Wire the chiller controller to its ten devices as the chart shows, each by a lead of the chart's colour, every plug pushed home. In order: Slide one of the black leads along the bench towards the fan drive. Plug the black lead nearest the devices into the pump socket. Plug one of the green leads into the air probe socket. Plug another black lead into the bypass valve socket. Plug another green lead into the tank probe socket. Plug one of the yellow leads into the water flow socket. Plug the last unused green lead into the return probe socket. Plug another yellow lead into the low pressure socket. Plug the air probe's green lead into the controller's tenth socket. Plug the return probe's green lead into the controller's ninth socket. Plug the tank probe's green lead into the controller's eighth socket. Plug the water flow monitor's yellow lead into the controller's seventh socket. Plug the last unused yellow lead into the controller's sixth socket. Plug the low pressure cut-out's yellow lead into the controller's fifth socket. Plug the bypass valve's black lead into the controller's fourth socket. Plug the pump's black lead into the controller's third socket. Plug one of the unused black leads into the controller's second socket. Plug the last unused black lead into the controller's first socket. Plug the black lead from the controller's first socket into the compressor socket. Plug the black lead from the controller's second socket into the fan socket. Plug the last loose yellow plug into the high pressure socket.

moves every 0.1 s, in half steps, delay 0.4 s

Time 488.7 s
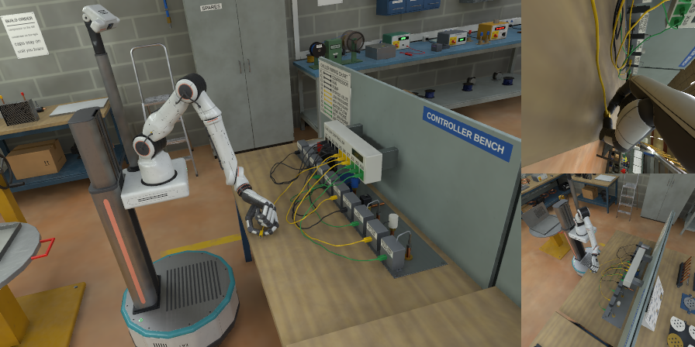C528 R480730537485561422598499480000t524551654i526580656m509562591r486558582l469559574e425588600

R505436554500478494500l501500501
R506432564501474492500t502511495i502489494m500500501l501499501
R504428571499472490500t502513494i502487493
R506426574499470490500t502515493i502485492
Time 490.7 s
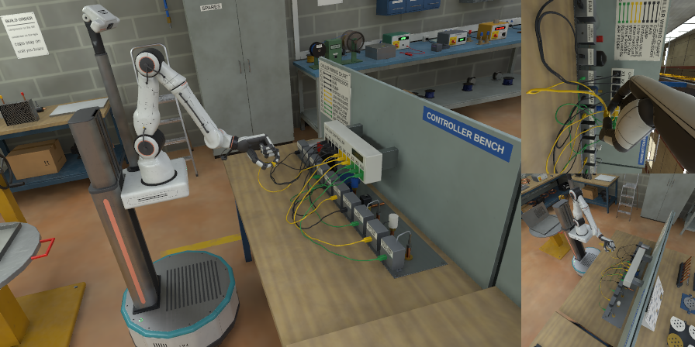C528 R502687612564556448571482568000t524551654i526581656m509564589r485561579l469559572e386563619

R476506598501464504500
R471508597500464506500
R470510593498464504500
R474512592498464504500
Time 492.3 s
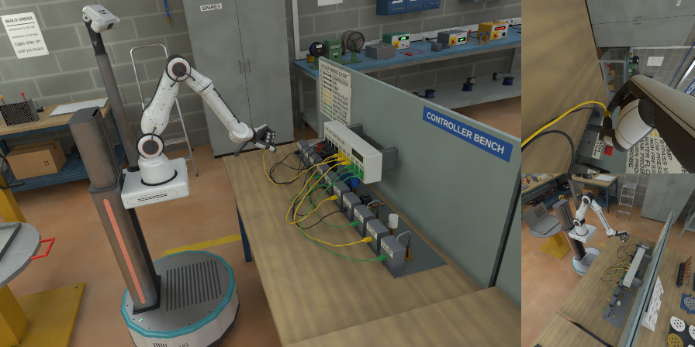C528 R509707693577562511488497599000t524551654i526581656m509564589r485561579l469559572e414578636

R514504501
hold
R499498498t503515493i503485491
Rt502511495i502489494m500500498r500502498l500501499
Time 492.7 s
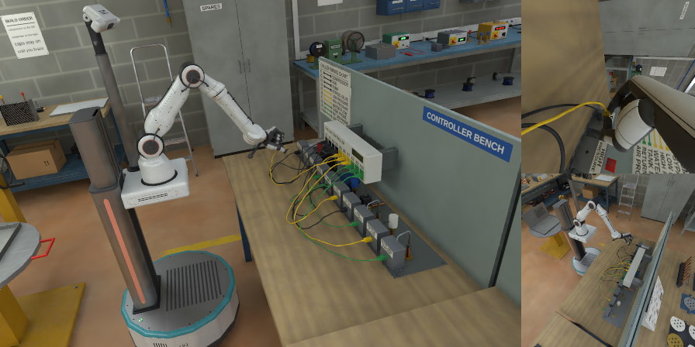C528 R520712699577561516480500598000t524551654i526581656m509564589r485561579l469559572e422585638

Rt501507497i501492496r500501499
Rm500500499
Rm500500501l501499501
R499498496
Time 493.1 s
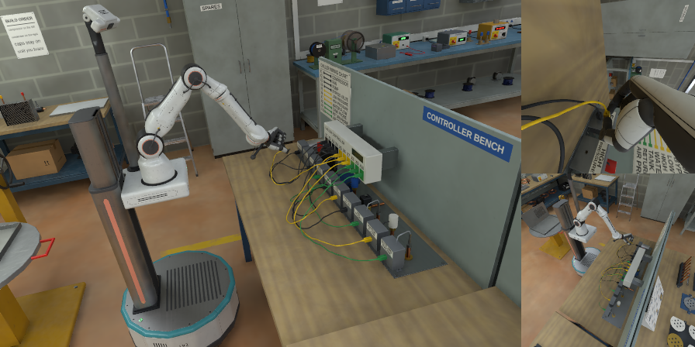C528 R521713700577561517479500598000t524551654i526581656m509564589r485561579l469559572e422586638

hold
hold
hold
hold
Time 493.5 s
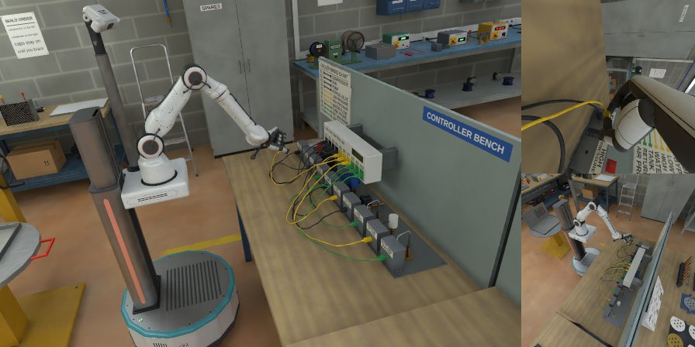C528 R521713699577561517479500598000t524551654i526581656m509564588r486562578l469560571e422586638

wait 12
R505502493
R512510484
R525520470
R534528460
R541534453t502509497i502491495m500500501r500500501
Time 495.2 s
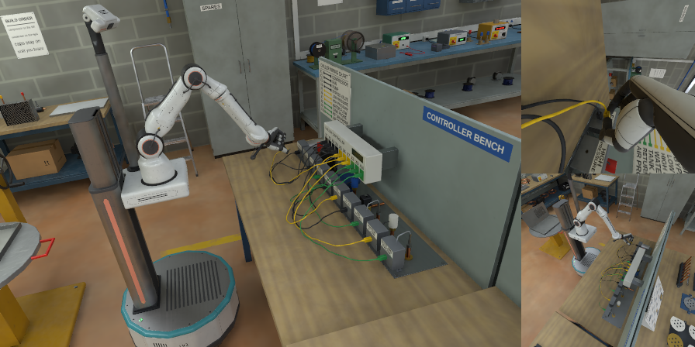C528 R521713699577561517479500598000t524551654i526581656m509564588r486562578l469560572e423586638

R544536453500498500500
R539526466t502507497
R533514480t502508496
R526506493t502511495i502489494
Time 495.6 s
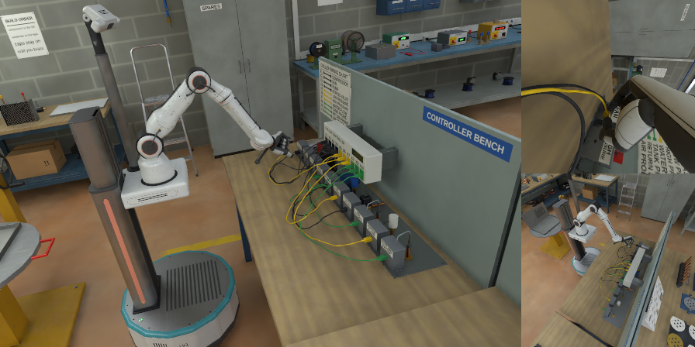C528 R529719691577561517479500598000t524551654i526581656m509564588r486561579l469560572e429592634

R523502499t501508497i501492496r499500499
R517498501
R511498501
R506498500
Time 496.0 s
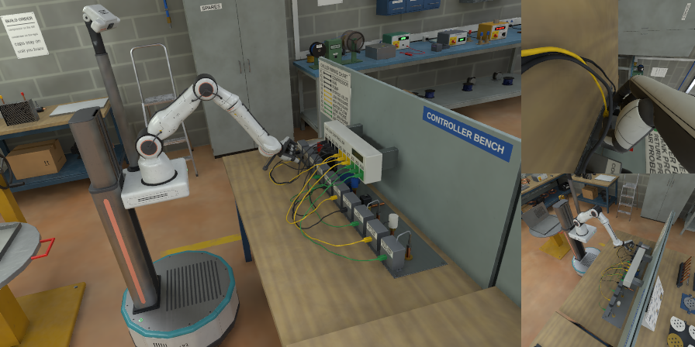C528 R536724686577561518478500597000t525551654i526580656m509564589r486561579l469559572e435598632

R506498500
R506496500
R504498499
R503498500
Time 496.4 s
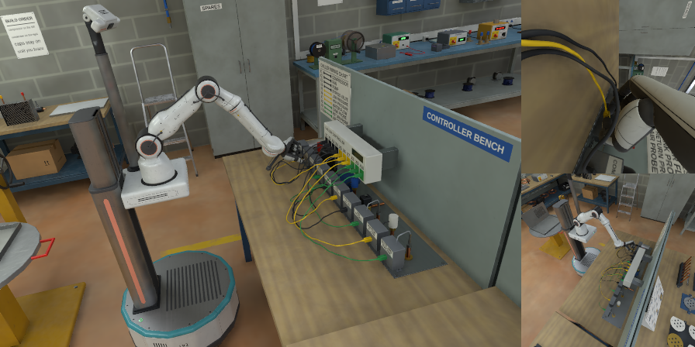C528 R539724686577561517478500598001t525551654i526580656m509564589r485561579l469559572e436600632

R503498500
hold
hold
R504498499t501511495i502489494
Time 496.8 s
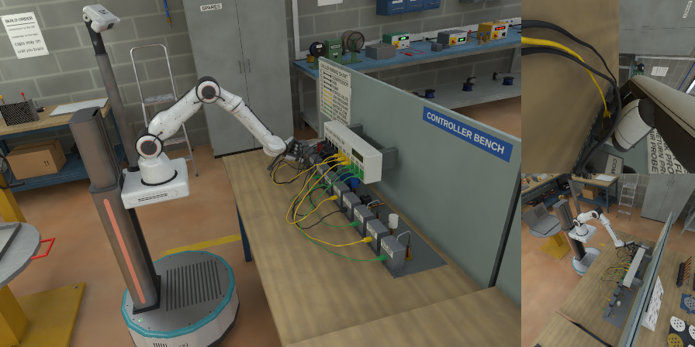C528 R541724687577561517478500598001t525551654i526580656m509564589r485561579l469559572e436601632

R508498501t502513494i503487492
R510500502t502515493i503485491
R513500502t502517492i504483490
R513500502t502519491i504482489
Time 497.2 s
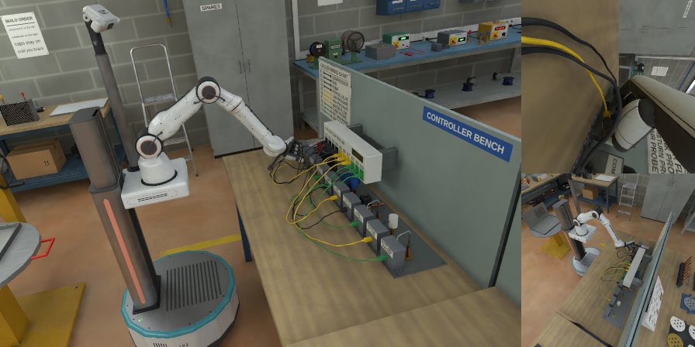C528 R541724687577561517478500598001t525551654i526580656m509564589r485561579l469559572e436601632

R513500502
R514500504i497483490
R518496503
hold
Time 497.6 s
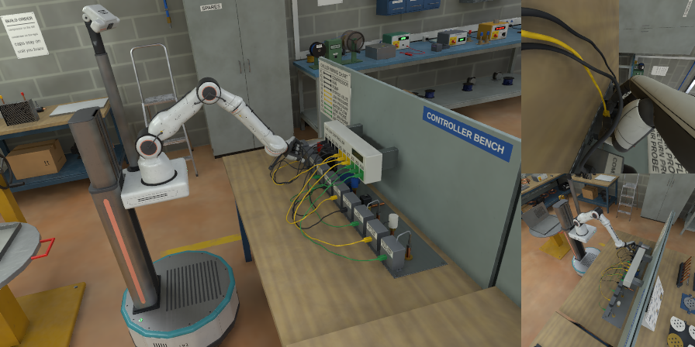C528 R543724687577561517478500598000t525551653i533579655m509564589r485561579l469559572e437602632

hold
hold
R503498500
R500498500t501514493i502486493
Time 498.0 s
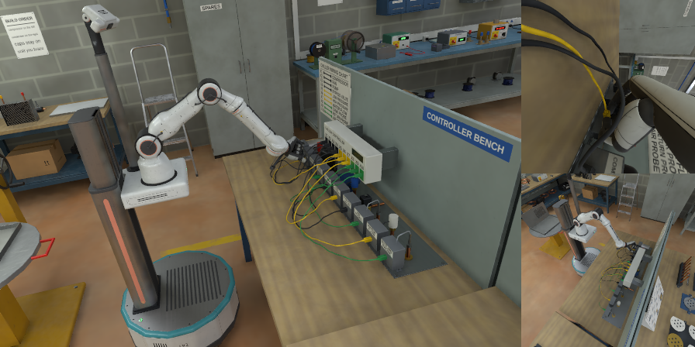C528 R544724687577561517478500598001t526550653i527580655m509564589r485561579l469559572e438603632

R499498498t500505498i500495498
Rt500499500i499500500l500500501
Rt500498500i499501500l500500501
Rt500498500i500502500l501500500
Rl501500500
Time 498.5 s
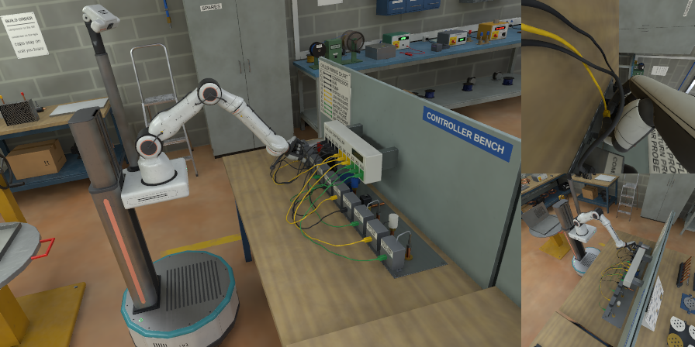C528 R544724687577561517478500598000t526550654i528580655m509564589r485561579l469559572e437603632

Rt500499500
hold
hold
R490498498t500501500i500501499
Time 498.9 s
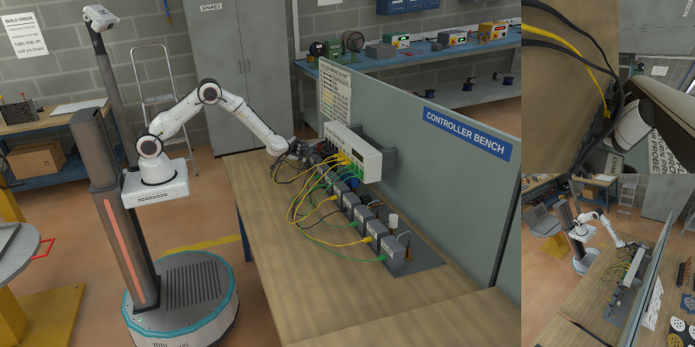C528 R544724687577561517478500598004t526548654i527582656m509564589r485561579l468559572e438603632

R480498496
R472498492500500503500
R468498491i500501501m500499502r501499501l500499501
R471498491500500503500
R478500493i499501501m500498507r501498506l501497503
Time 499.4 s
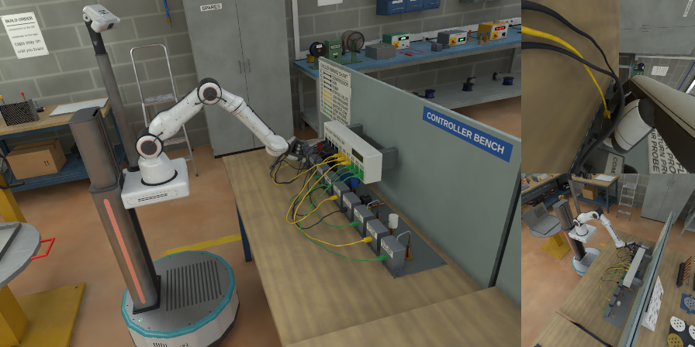C528 R542724687577561517478500598004t526548654i527583655m509564589r485561579l468559572e437602632

R489500496t499499501i499501501m500498510l501497505
R496498498i499502501m500499510r500498510l502498507
Rm499500508
Rt500505500i500495500m499500506r499499508l501500507
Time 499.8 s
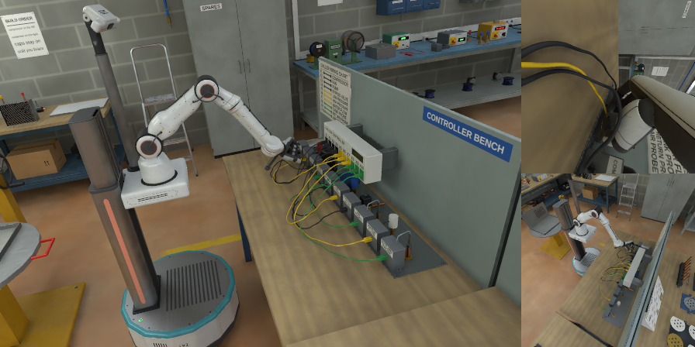C528 R537724686576563517478500598004t526548654i527584656m509563592r486560581l468558574e435599632

Rt500505500i500495500
Rt500505500i500495500
Rt499503500i500495500
Rt499503500i500495500
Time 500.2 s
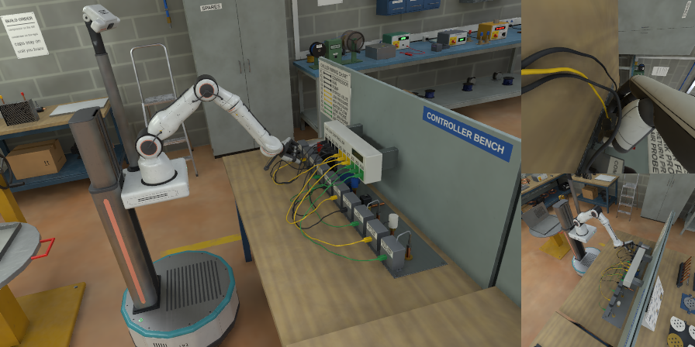C528 R536724685576563517478500598005t525548655i526586657m509562603r486557591l470556580e435598632

Rt500503500i501495500m500501500
Rt500504500i501494500
Rt500504500
Rt500500499i500498499
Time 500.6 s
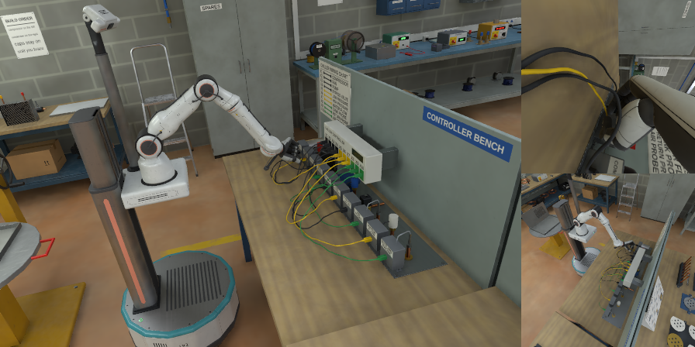C528 R536724685576563517478500598000t524554655i526579657m509561605r486557594l470556585e435598632

Rt501509495i501490494m500500498r500500497l501500498
Rt502517491i503483489m500500495r500500496l501500496
Rt503522488i504478486r500500496
R502498499i505478486m500500495r500500496l501501496
R506500500m500500496r500500496l501501496
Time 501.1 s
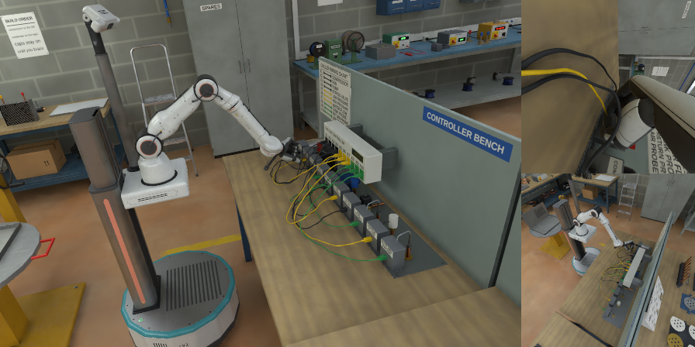C528 R536724686576563517478500598000t524555655i526576658m509562605r486557594l470556585e435598632

R510500502m500500496r500501496
R515498502m500500496r500501496l500501497
R518498503m500500496r500501496l500501497
R524498503m500500496r500501496l500501497
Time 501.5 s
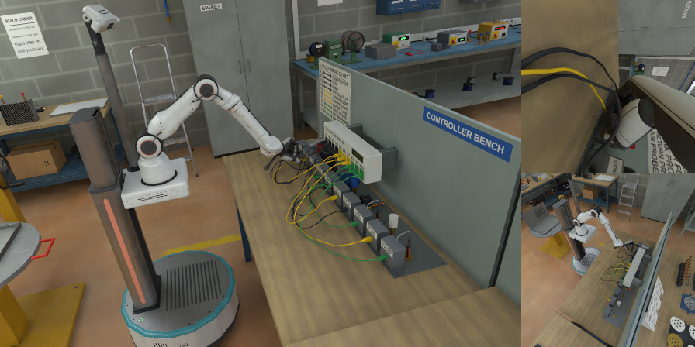C528 R536724686576563517478500598000t524555655i527576658m509562599r486557589l470556580e435598632

R528498505m500500496r500501496l500501497
R531498505
R531498505m500501497r500502498l500501498
hold
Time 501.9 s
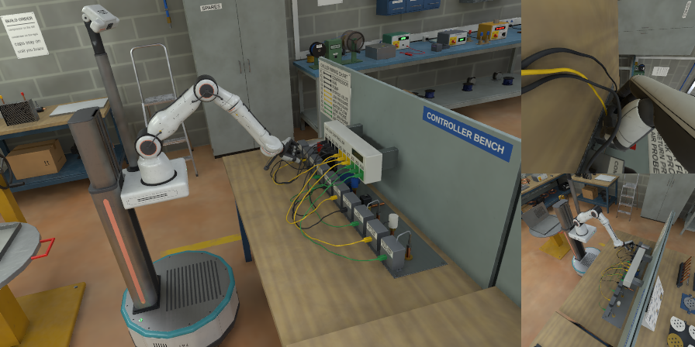C528 R536724686576563517478500597000t524555655i526576658m509562594r486558584l470558575e435599632

R524502503500502500500
Rm500501500r499502499
R524502503
R517502501
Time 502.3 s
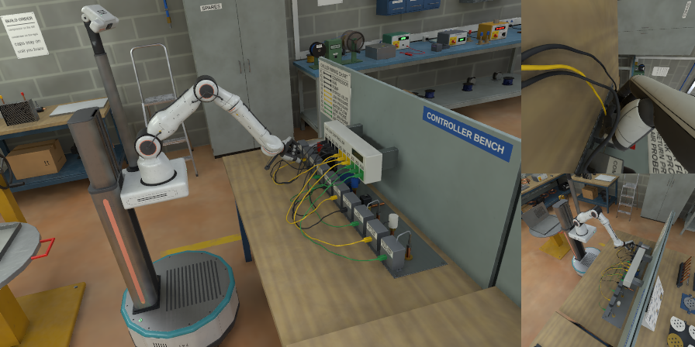C528 R537724686576563517478500597000t526555654i526576657m509563590r486560581l469559573e435599632

R506498500
R500498500t501511495i502489494
Rt500500499i500500499
Rt500498499i500501499
